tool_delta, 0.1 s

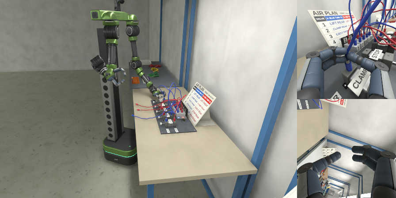R -164 343 1145, 97 16 -17, 22 -91 36, 24, tips 0 -21 130, 12 20 130, -12 20 131. L 174 705 1678, 76 1 -65, -63 25 -74, 0, tips 0 10 129, 12 -8 130, -12 -7 130. Base. Camera 804, 0 40 91, 100 0 0

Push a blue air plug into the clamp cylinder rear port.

R519497507504495507501t500500499i500500500m500500500 L500501496t500496496i500502498m500502497 B500500500
